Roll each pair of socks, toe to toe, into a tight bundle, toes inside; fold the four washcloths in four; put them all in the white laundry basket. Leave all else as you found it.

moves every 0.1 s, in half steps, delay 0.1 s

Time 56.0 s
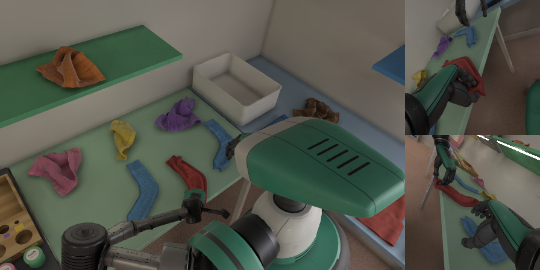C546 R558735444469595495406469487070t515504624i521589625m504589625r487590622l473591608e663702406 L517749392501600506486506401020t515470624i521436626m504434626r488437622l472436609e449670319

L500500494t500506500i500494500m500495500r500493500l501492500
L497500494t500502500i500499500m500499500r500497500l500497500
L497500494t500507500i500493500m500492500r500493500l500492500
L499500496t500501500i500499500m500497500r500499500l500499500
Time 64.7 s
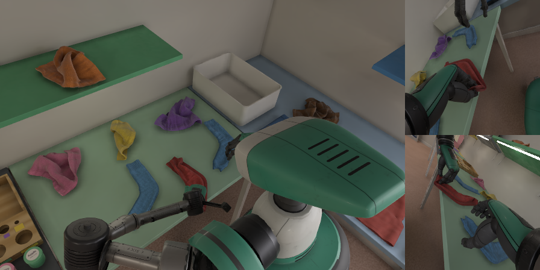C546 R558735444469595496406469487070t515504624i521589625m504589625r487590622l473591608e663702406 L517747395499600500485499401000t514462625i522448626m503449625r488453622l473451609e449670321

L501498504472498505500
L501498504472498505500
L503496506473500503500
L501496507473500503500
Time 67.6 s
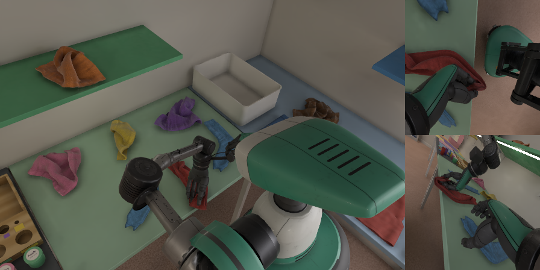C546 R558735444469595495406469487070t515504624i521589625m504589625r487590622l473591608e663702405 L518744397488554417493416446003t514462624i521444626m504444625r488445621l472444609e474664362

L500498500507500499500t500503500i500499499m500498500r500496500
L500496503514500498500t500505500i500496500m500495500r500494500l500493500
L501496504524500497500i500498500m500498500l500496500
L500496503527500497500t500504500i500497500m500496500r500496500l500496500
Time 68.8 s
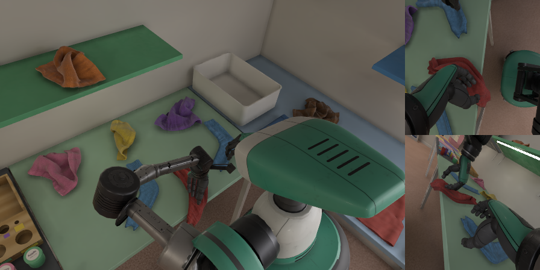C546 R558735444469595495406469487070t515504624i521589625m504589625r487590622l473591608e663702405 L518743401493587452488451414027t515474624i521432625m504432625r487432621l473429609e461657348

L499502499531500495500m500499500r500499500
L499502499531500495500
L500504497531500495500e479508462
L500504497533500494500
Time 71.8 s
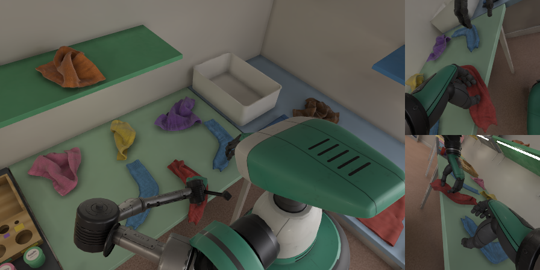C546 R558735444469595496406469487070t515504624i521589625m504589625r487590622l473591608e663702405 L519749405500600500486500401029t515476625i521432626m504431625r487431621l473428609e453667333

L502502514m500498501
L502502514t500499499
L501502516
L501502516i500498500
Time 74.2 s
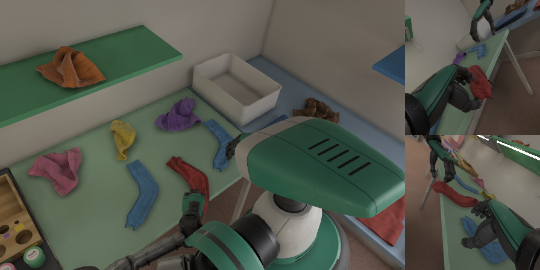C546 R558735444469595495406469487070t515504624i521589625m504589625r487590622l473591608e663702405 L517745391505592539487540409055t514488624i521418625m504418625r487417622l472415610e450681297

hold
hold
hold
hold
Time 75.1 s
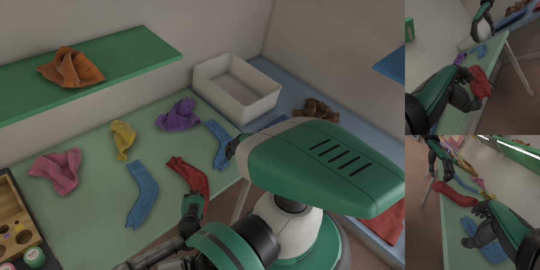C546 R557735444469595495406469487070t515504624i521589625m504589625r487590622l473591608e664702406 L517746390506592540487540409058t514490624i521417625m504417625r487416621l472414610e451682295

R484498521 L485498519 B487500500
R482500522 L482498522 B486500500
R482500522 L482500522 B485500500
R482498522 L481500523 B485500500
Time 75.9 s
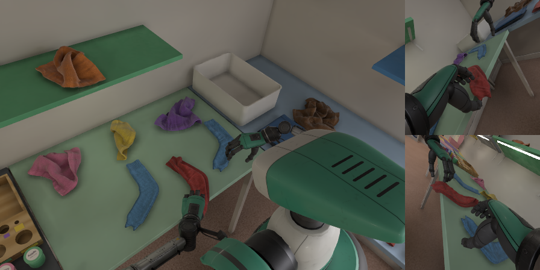C546 R558735444469595495406469487070t515504624i521589625m504589625r487590622l473591608e665700408 L517746390506592540487540409058t514490624i521417625m504417625r487416621l472414610e458679291

R488498514 L488498514 B491501500
R493500510 L491500511 B493501500
R494500505 L494500505 B496500500
R497500503
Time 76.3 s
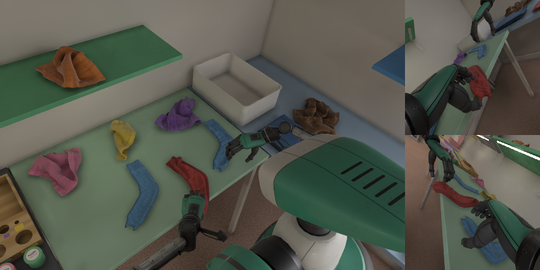C546 R558735444469595495406469487070t515504624i521589625m504589625r487590622l473591608e665700408 L517746390505592540487540409058t514490624i521417625m504417625r487416621l472414610e460678289

hold
hold
L500500500
hold
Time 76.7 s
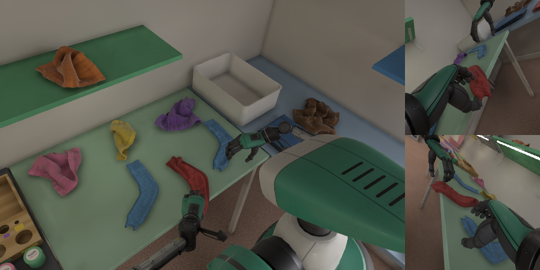C546 R558735444469595495406469487070t515504624i521589625m504589625r487590622l473591608e665701408 L517746390505592540487540409058t514490624i521417625m504417625r487416621l472414610e460678289

hold
hold
L501506499510500499500t501503500i500498500m500497500r500497500l500497500
L502512496520500495500t501502500m500498500r500498500l500498500
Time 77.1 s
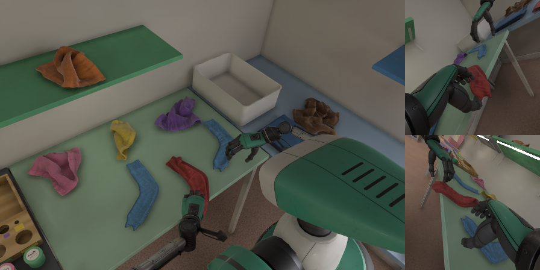C546 R558735444469595496406469487070t515504624i521589625m504589625r487590622l473591608e665701408 L517746390505592540487540409058t514490624i521417625m504417625r487416621l472414610e460678289

L502514493523500495500t500505500i500495500m500496500r500496500l501499500
L500514494524498497500t500502500i500498500m500498500r500498500l501499500
L502516496524498497500t500505500i500495500m500495500r500495500l500495498
L502516496524500497500t500502500i500498500m500498500r500498500l500497499
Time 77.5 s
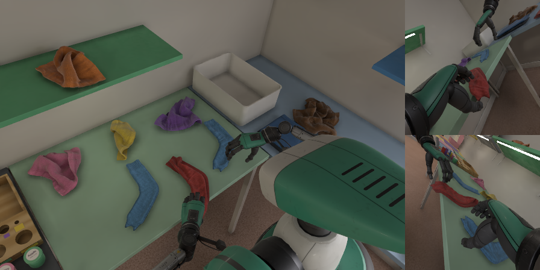C546 R558735444469595496406469487070t515504624i521589625m504589625r487590622l473591608e665701408 L517748389507584553488554417065t515493624i521413625m504413625r487412622l473412609e463688282

L503514497524500497500t500506500i500495500m500494500r500494500l500494498
L503516497526500495500t500502500i500498500m500498500r500498500l499496499
L501518499527500497500t500506500i500494500m500494500r500494500l499494498
L503518500527500497500t500502500i500498500m500498500r500498500l500498499e510526510
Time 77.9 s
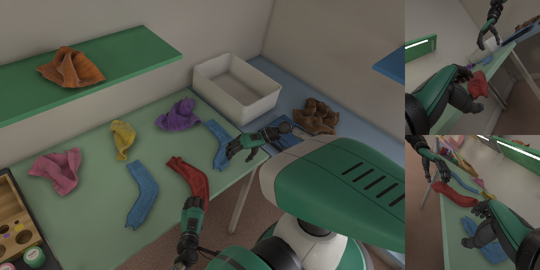C546 R558735444469595496406469487070t515504624i521589625m504589625r487590622l473591608e665701408 L518752389509573567490568427075t515498624i521408626m504408625r487407622l473407608e467696277

L503518503528500495500t500506500i500495500m500495500r500495500l500495498
L503518506528500495500t500502500i500498500m500498500r500498500l500497499
L504518507528500495500t500505500i500495500m500494500r500495500l499494497
L504516510527500497500m500496500
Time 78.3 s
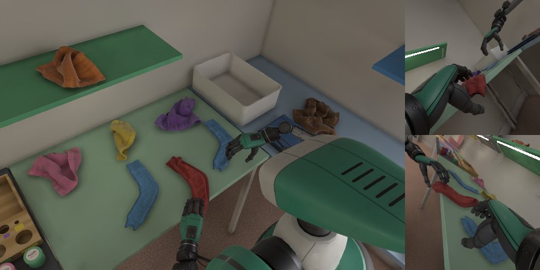C546 R558735444469595496406469487070t515504624i521589625m504589625r487590622l473591608e665701408 L518755390511558581492582443085t515503624i521403626m504404625r487403622l472403606e470702280

L504510519517500498500t500503500
L503506527
L505500531l501501501
L505498528t500497500i500502500m500502500r500502500l500498499
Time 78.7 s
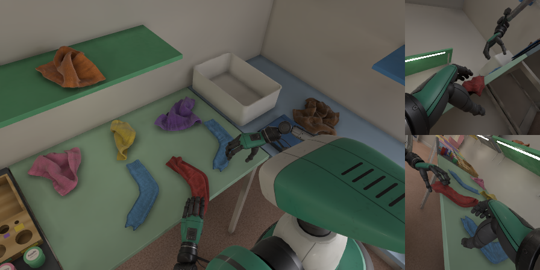C546 R558735444469595496406469487070t515504624i521589625m504589625r487590622l473591608e665701408 L519757394512547588494588454092t515507624i521400626m504400625r487400622l472400604e472707286

L504496519t500495501m500501500l500502501
L501496510t500498500m500502500l500499500
L500494503t500499500m501500500r500503500l500503501
L500492500t500495501i500502501m500501500r500505500l501505502
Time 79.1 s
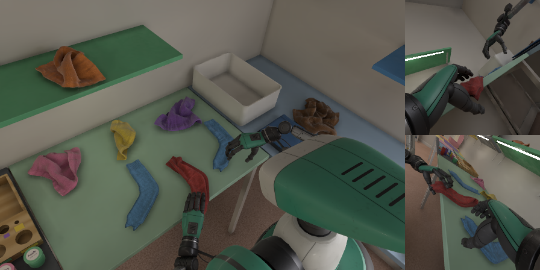C546 R558735444469595496406469487070t515504624i521589625m504589625r487590622l473591608e665701408 L519757399512547587494588454086t515503625i521402626m504401625r487401622l472400605e473709289

L500492497t500499500i500501500m500502500r500502500l500501501
L500492497t500497500i500503500m500505500r500505500l500502501
L499494496t500499499i500506499r500505500l499502501
L499494496t500498500m500505500l500505502
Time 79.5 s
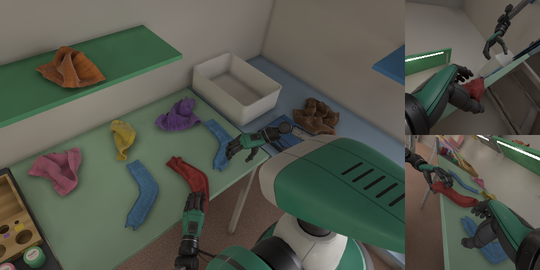C546 R558735444469595496406469487070t515504624i521589625m504589625r487590622l473591608e665701408 L520755398512547587494588453082t515501625i521404626m504404625r487405622l473405607e472708288

L500492497t500497500m500505500r500504500
L500492497t500496500i500505500m500505500r500505500l500505501
L500492497i500506500m500505500r500505500
L500494497t500495500m500505500r500505500l500504500
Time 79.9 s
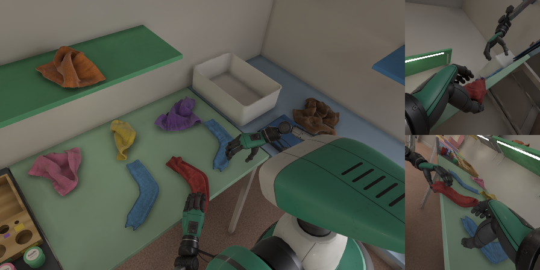C546 R558735444469595496406469487070t515504624i521589625m504589625r487590622l473591608e665701408 L519754398512547587494588453072t515497625i521410625m504410625r487412622l473411609e472707287

L499494499i500505500m500505500r500504500l500503500
L499494499t500494500i500505500m500505500r500505500l500504500
L500492497t500497500i500505500m500505500l500503500
L500492497t500495500i500505500m500505500r500505500l500504500
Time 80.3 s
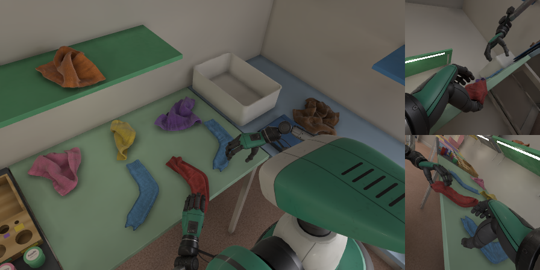C546 R558735444469595496406469487070t515504624i521589625m504589625r487590622l473591608e665701408 L519753397512547587494588453060t515492625i521417625m504416625r487418622l472416609e472707286

L500492497i500504500m500505500l500503500
L500492497t500494500i500505500m500505500r500505500l500504500
L499494496t500496500i500504500m500505500l500504500
L497494497t500494500i500505500m500505500r500505500l500504500
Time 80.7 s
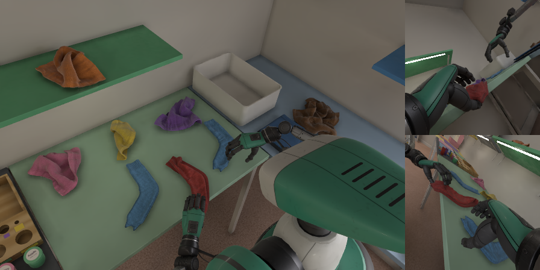C546 R558735444469595496406469487070t515504624i521589625m504589625r487590622l473591608e665701408 L519751397512547587493588453049t515487625i521423625m504422625r487423622l472421609e471706285

L500494497i500504500m500505500l500504500
L500494497t500495500i500505500m500505500r500505500l500504500
Lt500495500i500504500m500505500r500504500l500504500
L499498499t500495500i500505500m500505500r500505500l500505500
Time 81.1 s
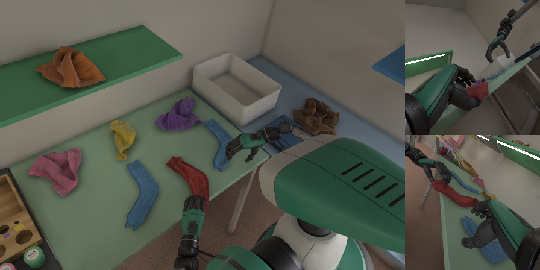C546 R558735444469595496406469487070t515504624i521589625m504589625r487590622l473591608e665701408 L519750396512547587494588454038t515481625i521429625m504428625r487428622l472426609e471705284

L500500497t500494500i500504500m500504500r500504500l500505500
Lt500494500i500505500m500505500r500505500l500505500
L500502497t500494500i500504500m500504500r500504500l500504500
L499502496t500494500i500505500m500505500r500505500l500506500
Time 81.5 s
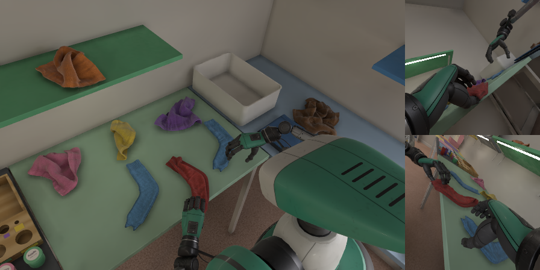C546 R558735444469595496406469487070t515504624i521589625m504589625r487590622l473591608e665701408 L519750396512547587494588454025t515475625i521434625m504434626r487434622l472432609e471705284

L499502496t500494500i500504500m500504500r500504500
L500502497t500494500i500505500m500505500r500505500l500506500
L500502497t500494500i500504500m500504500r500504500
L500502497t500494498i500503499m500502499r500506500l500506500
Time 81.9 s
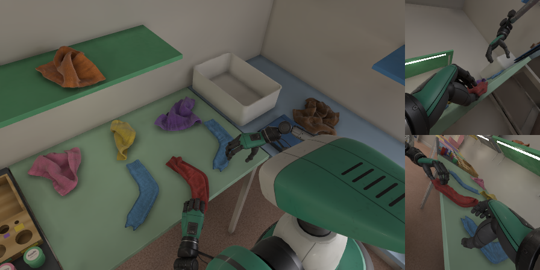C546 R558735444469595496406469487070t515504624i521589625m504589625r487590622l473591608e665701408 L519751395512547587494588454013t515468625i521440625m504440626r487440622l472438609e471705284

Lt501489496i500506498m500504498r500506500l501506500
L500500497t501486494i499508497m500505498r500506500
L500500497t501489496
Lt499506502i500497501m500502501r500504500l500505500
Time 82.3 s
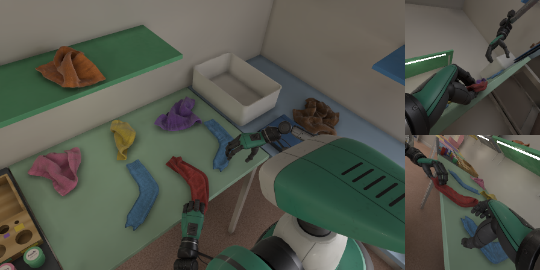C546 R558735444469595496406469487070t515504624i521589625m504589625r487590622l473591608e665701408 L519751394512547587494588454000t516460622i521444624m504444624r487447622l473445610e471705283

Lm500503501r500505500l500505500
hold
Li500499500m500504500
Lm500505500
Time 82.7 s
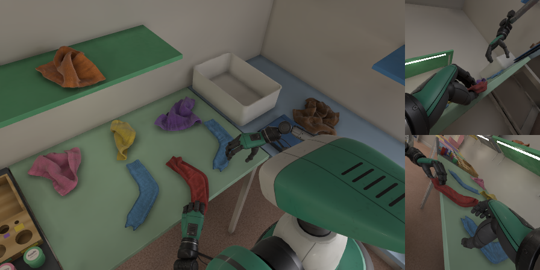C546 R558735444469595496406469487070t515504624i521589625m504589625r487590622l473591608e665701408 L519751394512547587494588454005t515465624i521441625m504447625r487452622l473450610e471705283

hold
Lt500497500i500501500m500500499r500498500l500498500
Lt501490498i500504499m500501499
Lt500495500i500502501m500504500r500501500l500501500
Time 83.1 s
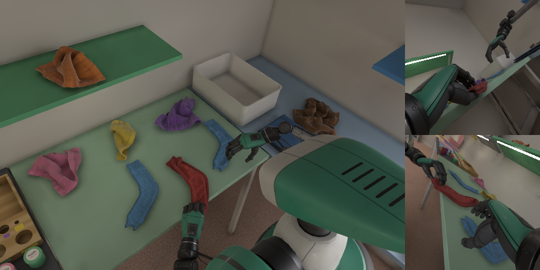C546 R558735444469595496406469487070t515504624i521589625m504589625r487590622l473591608e665701408 L519751394512547588494588454005t515466625i521441625m504450626r487452622l473450609e471705283

Lt500495500i500504500
Lt500495500i500504500
Lt500492499i500506499m500503498
Lt500495499i500506500m500503498
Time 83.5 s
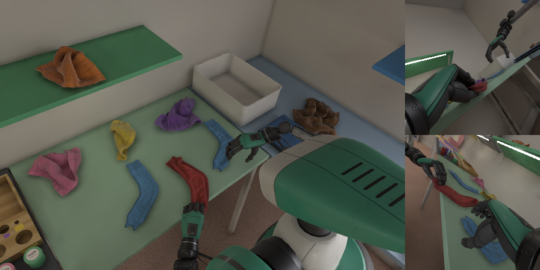C546 R558735444469595496406469487070t515504624i521589625m504589625r487590622l473591608e665701408 L519751394512547588494588454000t515463625i521445626m504450627r487453622l473451610e471705283

Lt500497499i500506499
Li500508498
Lt500490497i499505498m501505498
Lt501484495i499506497m501506497
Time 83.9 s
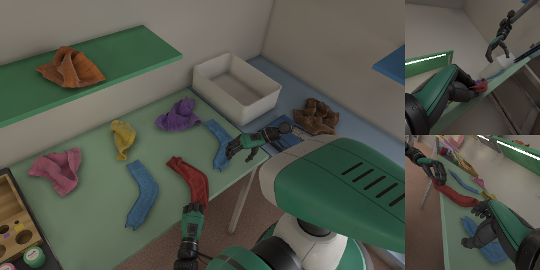C546 R558735444469595496406469487070t515504624i521589625m504589625r487590622l473591608e665701408 L519751394512547588494588454000t515464626i522448626m504450627r487453622l473451609e471705283

Lt501479492i499509496m501507496
Lt501480493
L500500500497500500500
L500496503487500501500
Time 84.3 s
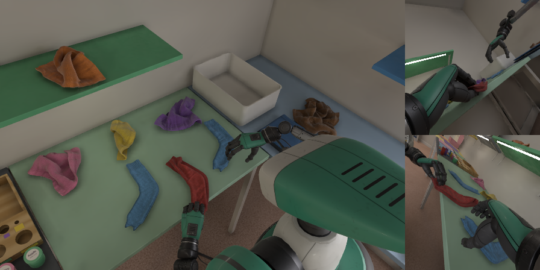C546 R558735444469595496406469487070t515504624i521589625m504589625r487590622l473591608e665701408 L519751394512547587494588453000t516462625i522447626m504450627r487453622l473451609e471705283

L500492506477500505500
L501492504472500505500
L501492504472500505500
L500490506473500503500
